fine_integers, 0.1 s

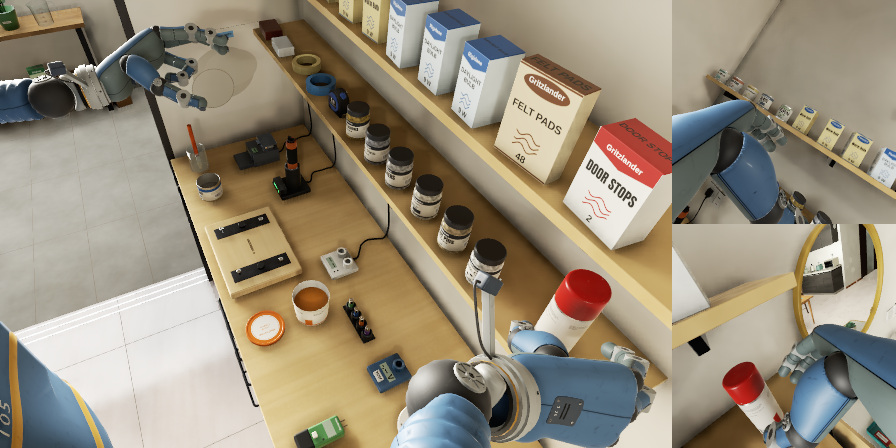R 899 -262 1473, 59 48 -65, 63 -78 0, 89, tips 27 17 198, 41 132 200, 11 133 200, -19 65 106. L 599 535 1585, 83 -50 -25, -56 -74 -37, 132, tips 27 4 198, 42 -153 200, 11 -154 200, -18 -64 106. Camera 454 -408 2079, 30 62 -73, 90 -43 0
89873,-26236,147267,-24701,-8704,-11443,8945,2662,1700,19822,4150,13210,19994,1142,13261,19950,-1862,6479,10605,59868,53495,158522,21529,-10925,18640,13188,2656,414,19779,4177,-15337,20015,1090,-15390,19952,-1826,-6450,10626

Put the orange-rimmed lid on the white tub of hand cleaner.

89185,-26602,147330,-24700,-8707,-11448,9618,2662,1300,19822,4150,13660,19994,1142,13661,19950,-1859,6480,10617,60397,53234,157804,21526,-11309,18552,13186,2662,397,19778,4172,-15362,20011,1087,-15382,19952,-1826,-6450,10640
